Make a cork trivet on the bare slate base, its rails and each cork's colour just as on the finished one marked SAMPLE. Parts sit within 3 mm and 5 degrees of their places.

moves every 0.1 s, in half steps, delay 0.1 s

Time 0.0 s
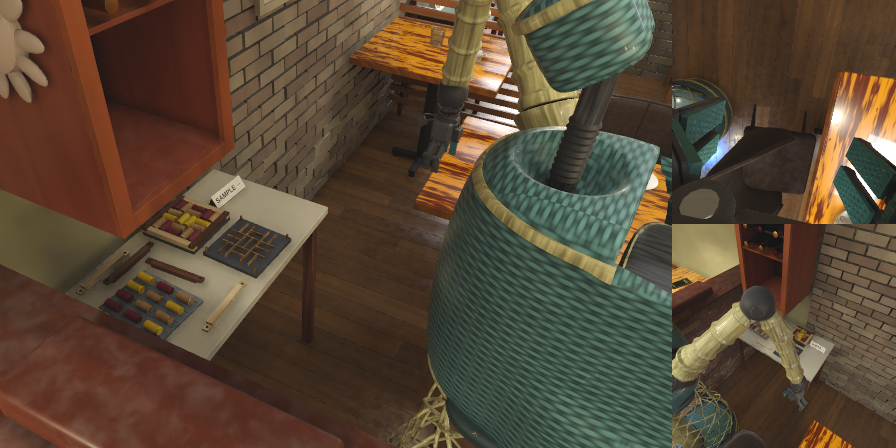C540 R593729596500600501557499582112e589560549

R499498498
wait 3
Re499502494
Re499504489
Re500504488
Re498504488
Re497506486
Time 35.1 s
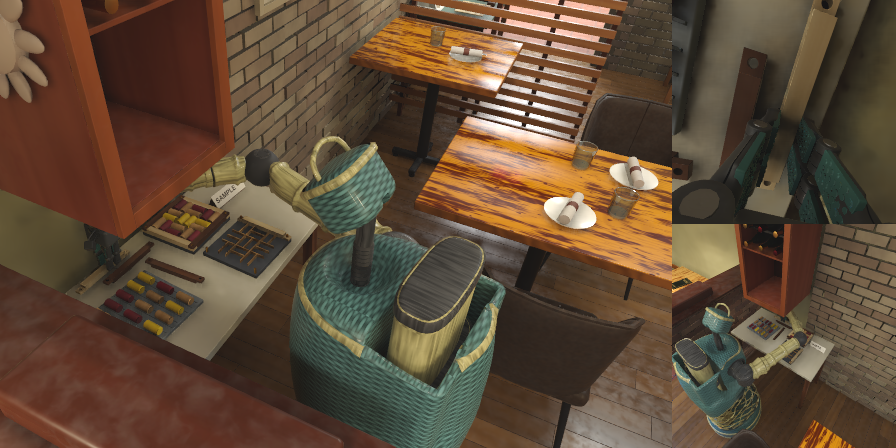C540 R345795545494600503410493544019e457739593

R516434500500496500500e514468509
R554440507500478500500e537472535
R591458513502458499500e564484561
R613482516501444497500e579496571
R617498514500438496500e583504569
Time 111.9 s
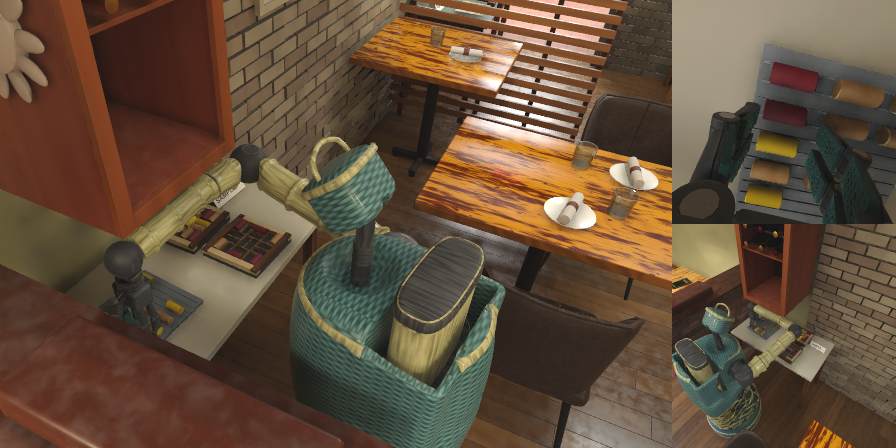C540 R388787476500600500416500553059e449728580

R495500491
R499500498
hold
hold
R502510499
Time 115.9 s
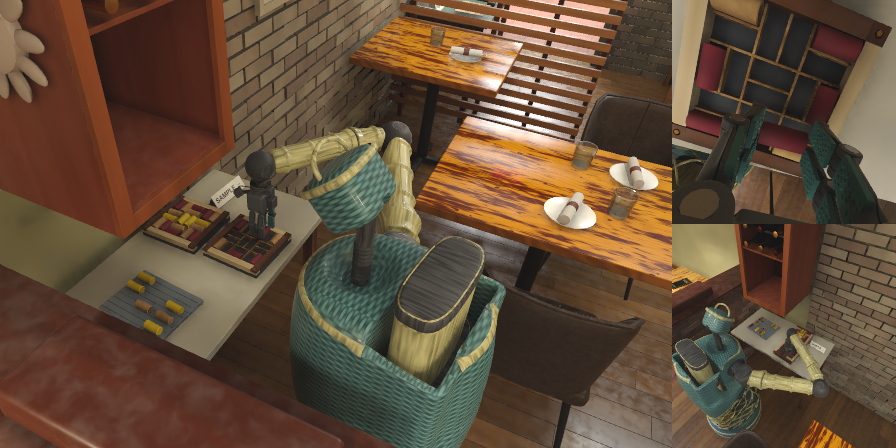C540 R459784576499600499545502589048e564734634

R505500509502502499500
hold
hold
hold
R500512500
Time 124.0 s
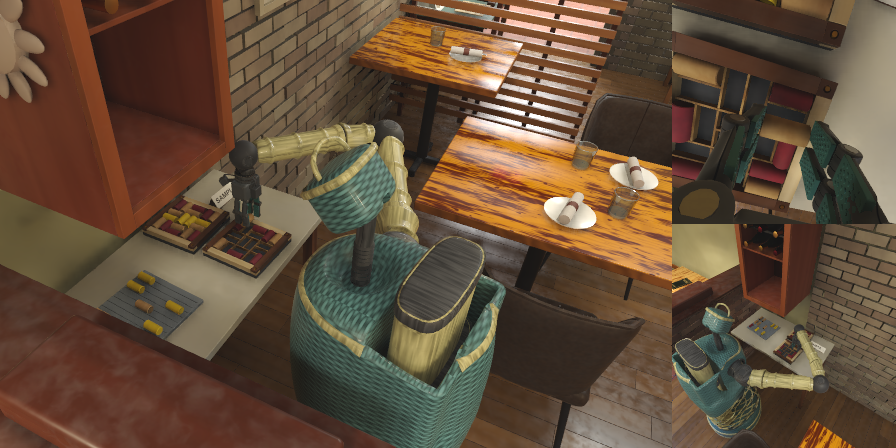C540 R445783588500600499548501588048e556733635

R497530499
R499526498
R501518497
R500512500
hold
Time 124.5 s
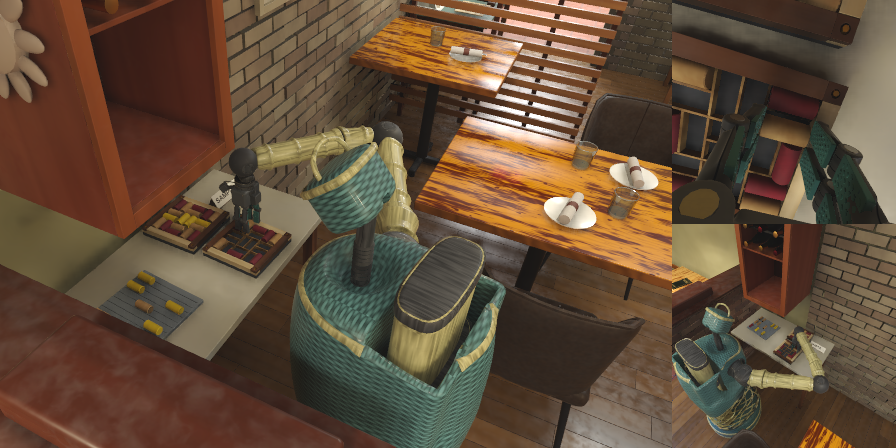C540 R444790588500600499548501588048e555735635

R500502500500500500510
R499500498500500500506
hold
hold
R500498500
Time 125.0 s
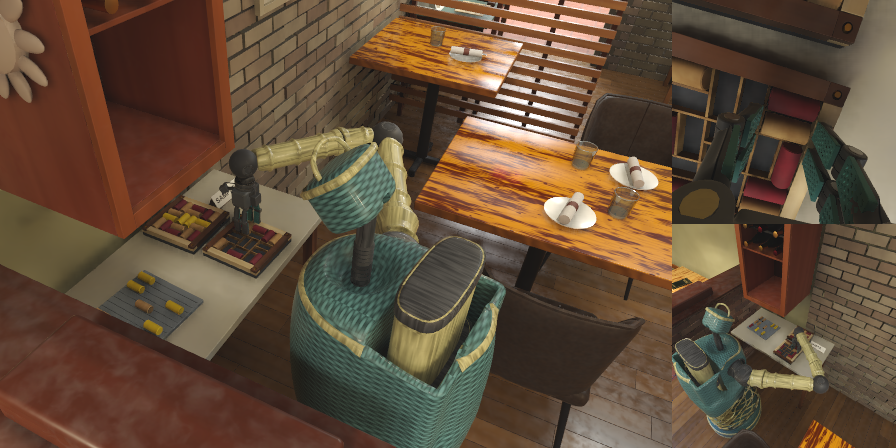C540 R444791588500600499548501588054e555735635

R500486500
R497474495500498500500e496498500
R483470473500488500500
R464472449500478500506
R445482423500466500500e412482493
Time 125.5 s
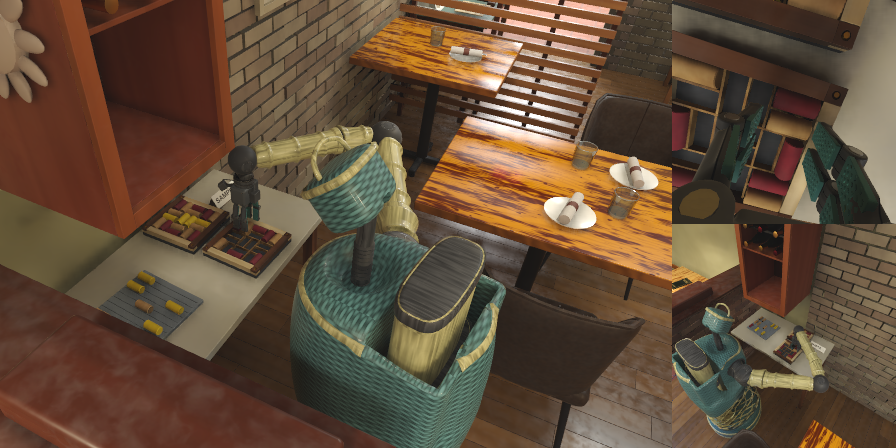C540 R443787586499600499545501589054e553734635

R435492408500458500500e394486489
R432502403500454500500e384490483
R431502401500450500500e384490478
R430504399500448500500e383492472
R431504401498448501500e386496466
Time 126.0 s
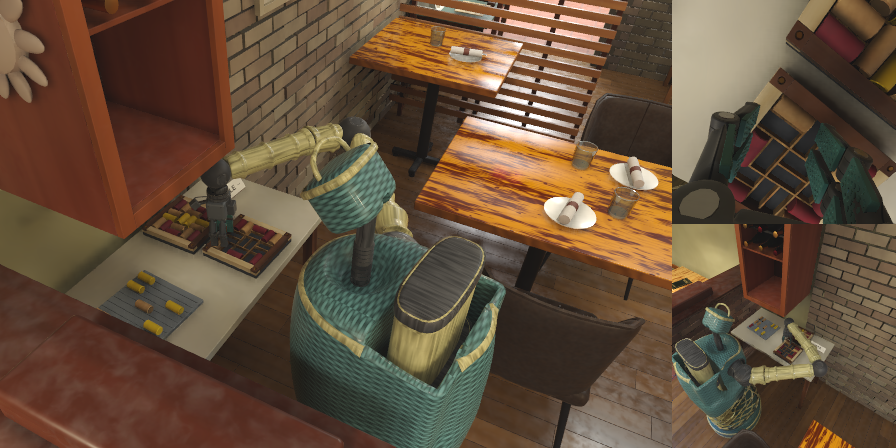C540 R426785563500600499507501600060e525729631

R431504401499448503500e388500460
R431502401499446503500e390500455
R431502401500446500500e391498450
R432502403500446500500e395500445
R432504403499448503500e400504440
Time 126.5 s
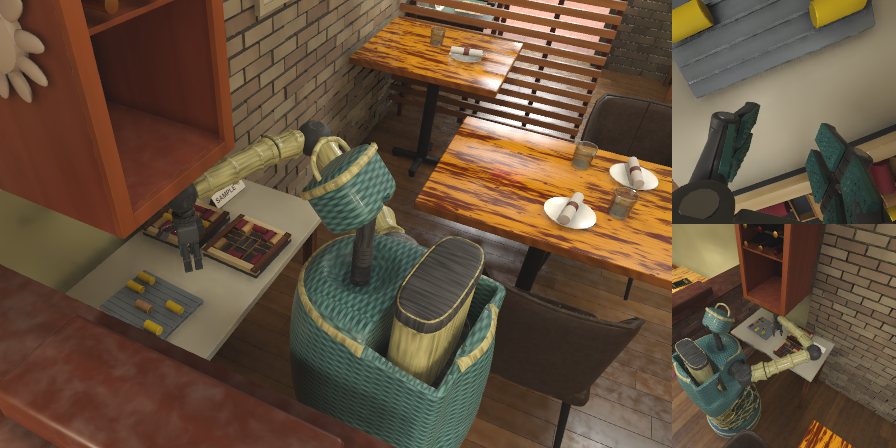C540 R407786536501600499458501591060e493728619

R429504402499450503500e401506435
R430504404499452503500e406506430
R434502406499456503500e415504430
R444502421501466502500e431506439
R456500440501474502500e448504450
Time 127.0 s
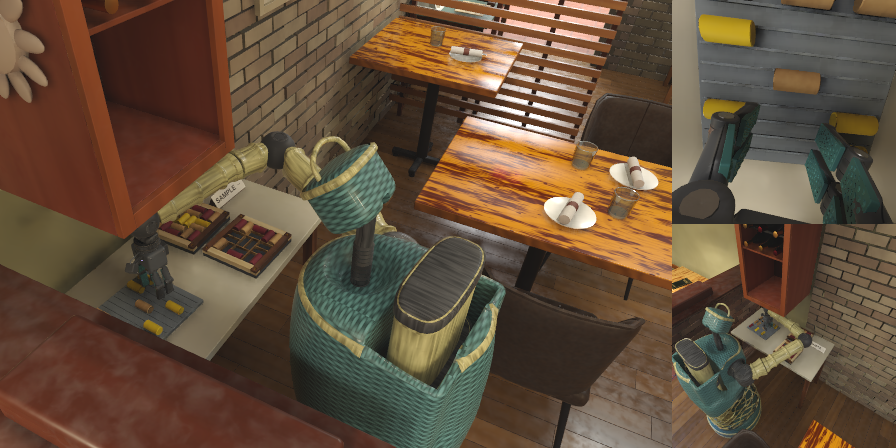C540 R388787509501600499422501562060e467729601

R470502462499484503500e466506466
R484500479499492503500
R494500492
hold
hold
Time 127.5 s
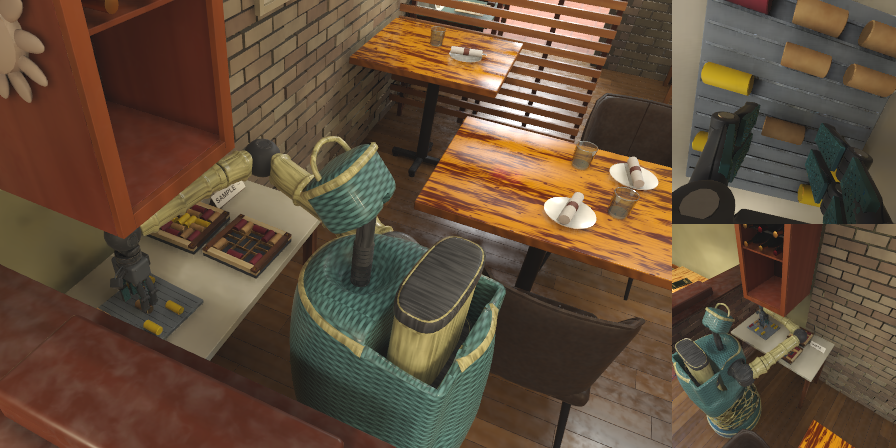C540 R381787499500600499414500551060e458730592

hold
R500510500
R500522500
R500526500
R500522500
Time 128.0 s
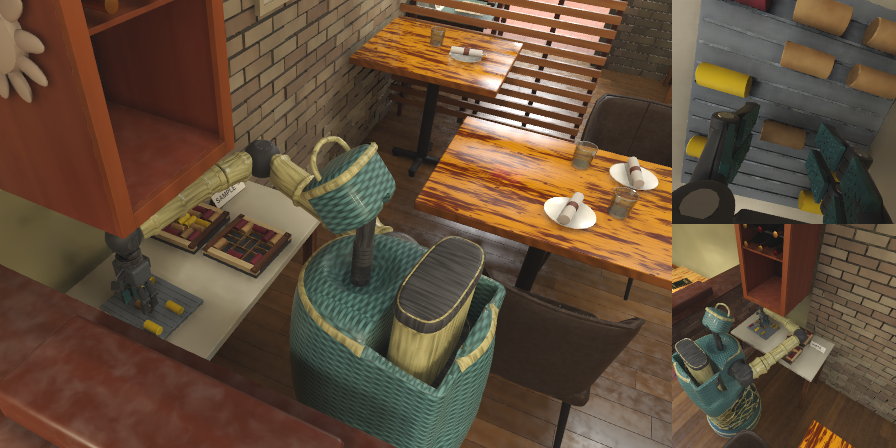C540 R381790499500600499414500551060e458731592

R501512497e498514501
R499506498500500500479e498512501
R500502500e501502502
hold
hold
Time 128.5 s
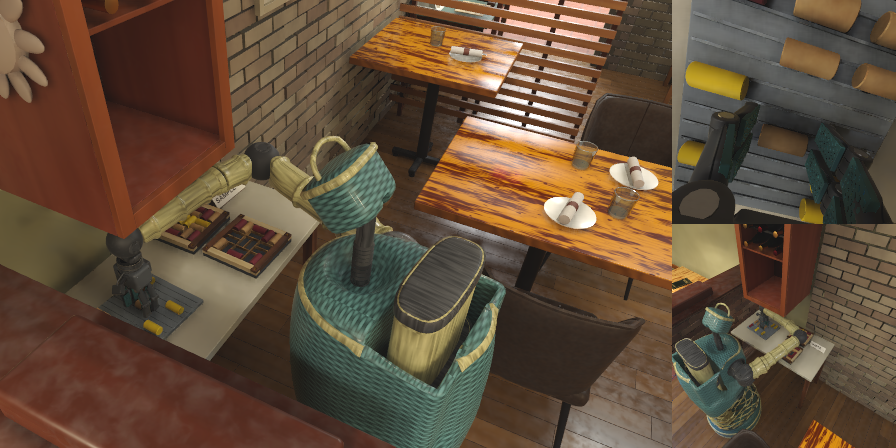C540 R381793499499600499414500551060e458733593

hold
hold
R499498498
R499488498
R503472501
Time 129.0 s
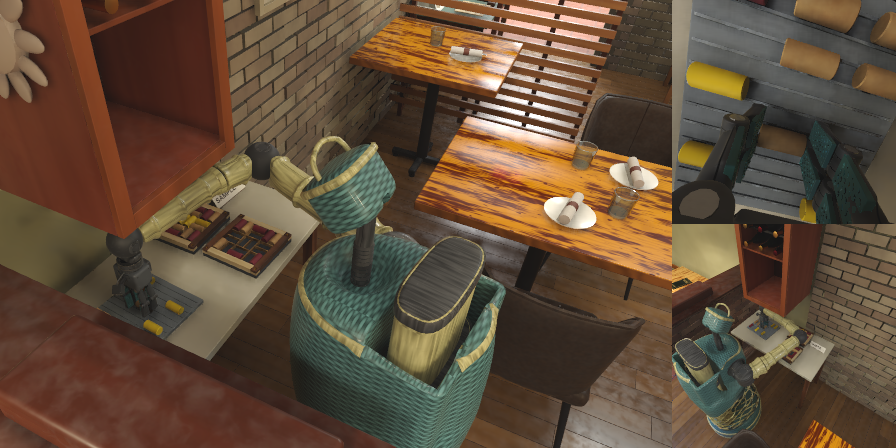C540 R381792499500600499414500551048e458733593

R512454509500504500500e515478510
R525444521500512500500e525476521
R550456543499528498500e548476542
R573474565499546498500e573478563
R585490574499556498500e587488573
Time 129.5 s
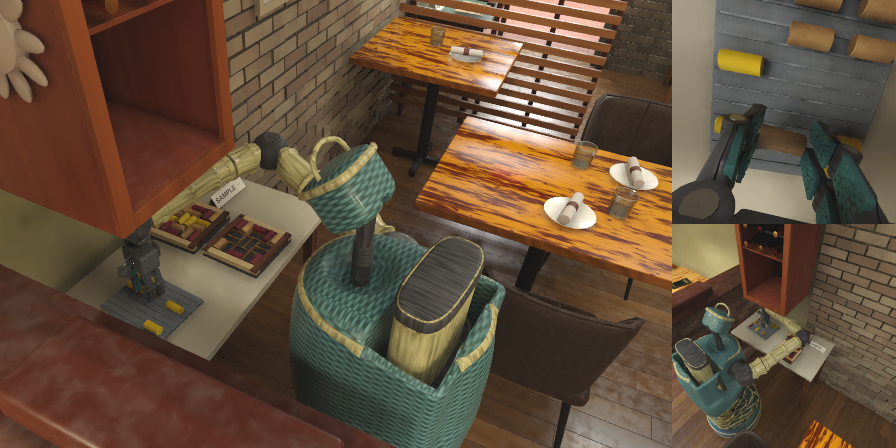C540 R389781506499600499423500563048e464727597

R588500575499560498500e592492571
R584506573499562498500e594494565
R583506571499562498500e596494560
R582506572501562497500e598494556
R582506572501562497500e600498551
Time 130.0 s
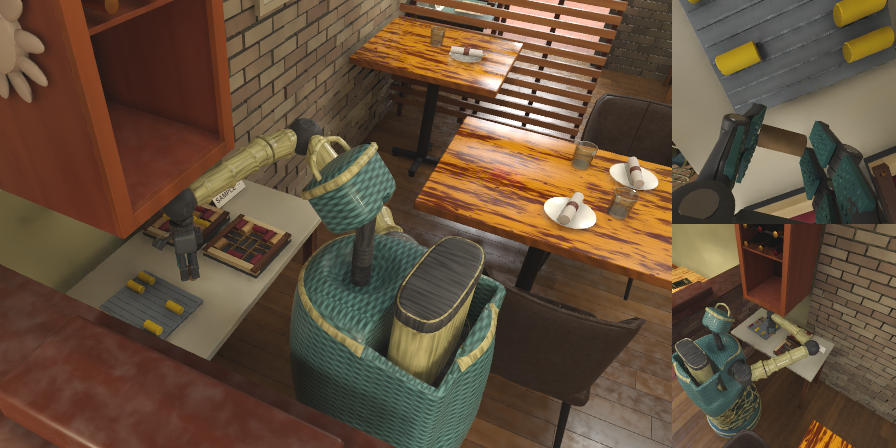C540 R412781526498600498469501595048e489724616

R583504571501564497500e605500548
R586504572499564498500e611502542
R587506574499560498500e618504539
R584506573501556497500e618508534
R572506561501546497500e602508525
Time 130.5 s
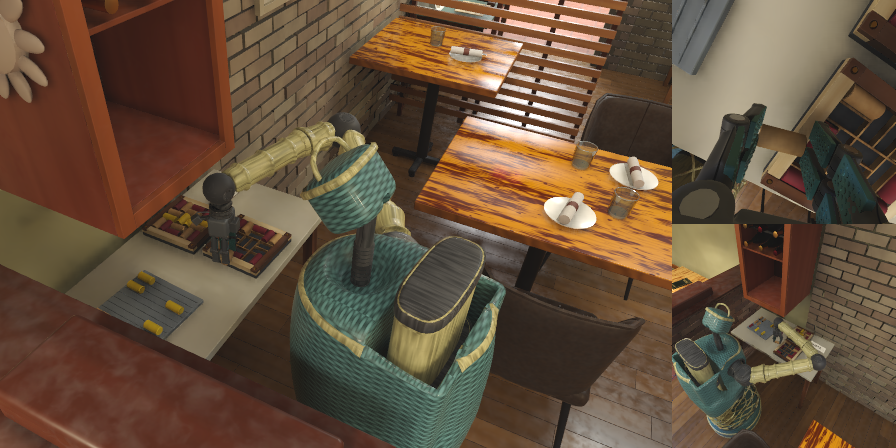C540 R435783546499600499526502597048e519725629

R555504548501534497500e579508516
R535502531501522497500
R521502518499512498500
hold
R503500501
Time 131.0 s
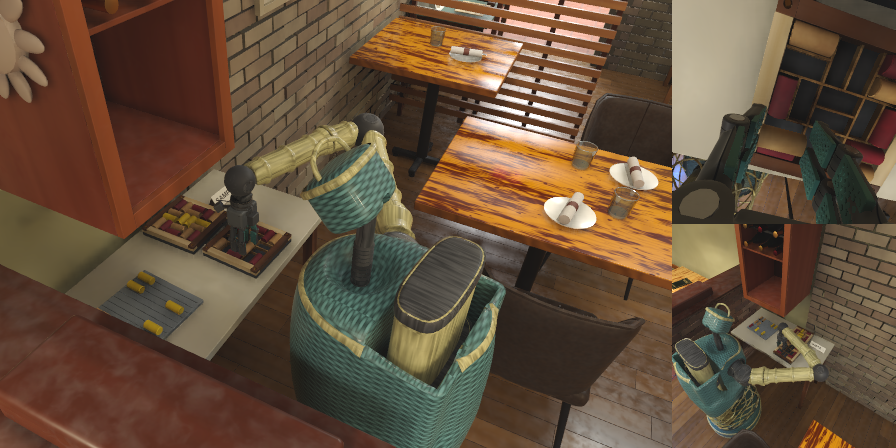C540 R446783555499600499548502588048e539727633

R500500500502500499500
hold
R500502500
R502514499
R502526499
